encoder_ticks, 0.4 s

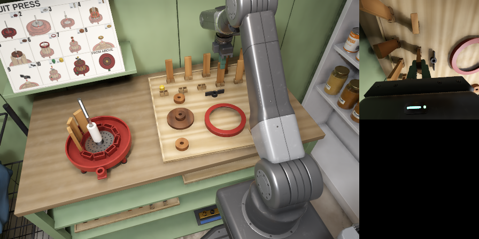R joints 3 56 58 0 66 -88, 695 -99 129, 0 0 -100, -100 8 0, 11. Torso joints 544. Base. Camera -163 300 833, 64 -14 -75, -27 -96 -5
2082,2685,2709,2047,2797,1042,11,544,0,0,2048

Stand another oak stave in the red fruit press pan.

2057,2633,2711,2047,2847,1067,0,544,0,0,2048
